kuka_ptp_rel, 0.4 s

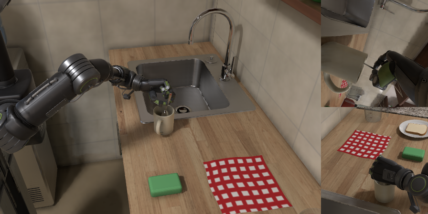R joints 124 -14 47 82 64 88 -124, 568 31 131, 33 -86 -38, 94 30 15, 0, tips 19 40 96, 23 57 95, 6 50 66, -12 47 59, -26 45 54. Torso joints 777. Camera 356 -856 800, 16 78 -60, 98 -19 1

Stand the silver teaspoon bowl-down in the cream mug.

PTP_REL {A1 -4.83, A2 0.39, A3 0.36, A4 -1.40, A5 -3.93, A6 1.47, A7 0.90}
GRIP(0.2)
